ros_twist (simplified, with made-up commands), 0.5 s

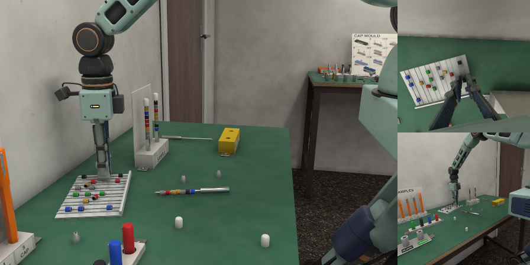R 647 11 28, 0 0 -100, 27 -96 0, 14. Base. Camera 298 717 340, 18 -94 -29, -98 -18 0

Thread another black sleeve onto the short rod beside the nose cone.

twist: {linear: {x: 0.000, y: 0.000, z: -0.008}, angular: {x: 0.00, y: 0.00, z: 0.00}}
gripper: {position: 0.000}
cmd_vel: {linear: {x: 0.000, y: 0.000}, angular: {z: 0.000}}
